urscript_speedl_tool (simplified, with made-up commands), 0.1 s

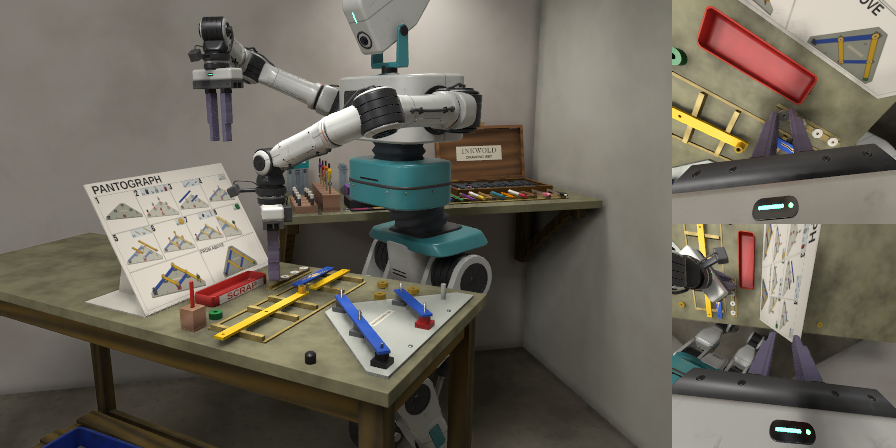R -294 97 1497, 0 100 0, -84 0 54, 31. L -151 400 1296, -1 100 0, -15 0 99, 20. Base. Camera 435, 0 22 98, 100 2 0

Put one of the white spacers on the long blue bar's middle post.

right: speedl(in_tool([0.000, 0.000, 0.000, 0.00, 0.00, 0.00]), a=5)
right: rq_move(193)
left: speedl(in_tool([-0.036, -0.086, -0.170, 0.01, -0.02, -0.05]), a=5)
left: rq_move(255)
set_base([0.000, 0.000, 0.00])
